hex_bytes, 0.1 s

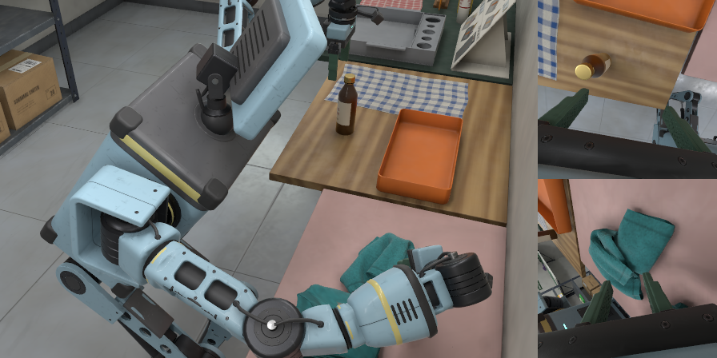R 271 824 785, -19 70 69, 19 72 -67, 45. L 181 657 1369, 0 100 0, -35 0 -94, 110. Base. Camera 1703, 0 60 80, 100 0 0

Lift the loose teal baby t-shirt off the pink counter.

80280A81B7F67FC800AB8800800800800800800000800800800
